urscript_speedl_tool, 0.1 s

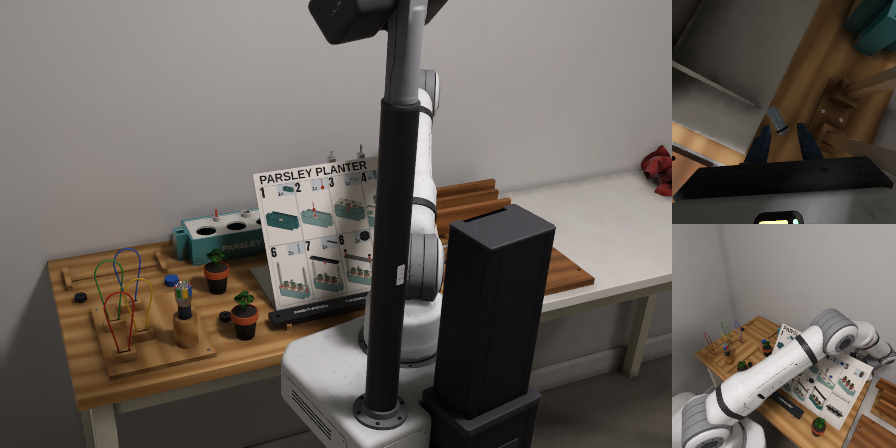R 131 930 1817, -29 93 -23, -80 -10 59, 37. Base. Camera 984, 1 46 89, 100 -3 0

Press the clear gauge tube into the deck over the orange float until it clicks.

speedl(in_tool([0.000, 0.000, 0.000, 0.00, 0.01, -0.05]), a=5)
rq_move(169)
set_base([0.000, 0.000, 0.00])
